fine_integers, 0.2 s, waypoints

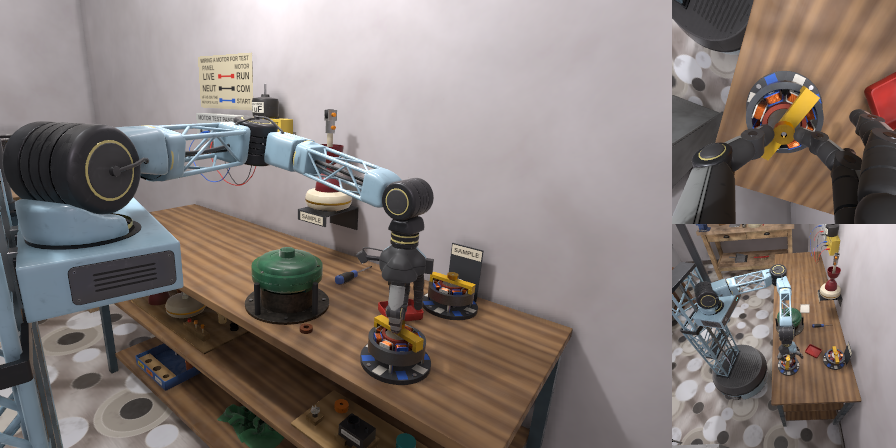R 623 -166 115, 0 -1 -100, 83 56 -1, 25, tips 0 -25 175, 30 94 176, 0 23 177, -30 95 176. Base. Camera 13 -741 583, 57 77 -29, 81 -59 3
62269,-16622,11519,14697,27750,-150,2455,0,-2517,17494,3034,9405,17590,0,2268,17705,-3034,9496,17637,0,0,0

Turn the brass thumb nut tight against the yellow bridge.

62284,-16610,11607,19681,24384,-126,986,0,-964,16912,3034,9404,17587,0,-183,16713,-3034,9459,17654,1,0,-1
